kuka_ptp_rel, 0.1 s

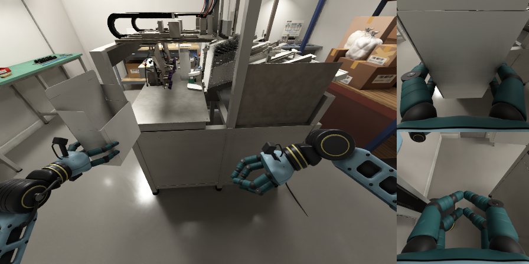R joints 25 68 -19 131 117 -71 43, 344 -119 141, -6 79 -61, 100 7 0, 0, tips 19 -5 130, 19 8 130, -19 7 130, -19 -6 130. L joints -21 30 30 137 -134 51 -92, 486 358 131, 95 -10 -31, -11 -99 -1, 109, tips 19 63 131, 19 -62 132, -19 -58 132, -19 59 132. Torso joints 671. Base. Head 0 40. Camera 136 -3 496, 77 0 -64, 0 -100 0

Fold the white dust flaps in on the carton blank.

R: PTP_REL {A1 0.04, A2 -0.02, A3 -0.03, A4 0.04, A5 -0.03, A6 0.00, A7 0.06}
L: PTP_REL {A1 -0.04, A2 -0.01, A3 0.05, A4 -0.01, A5 0.07, A6 -0.03, A7 -0.04}
L: GRIP(94.5)
SET_base({forward 5.5, left 9.8, turn_left 0.38})
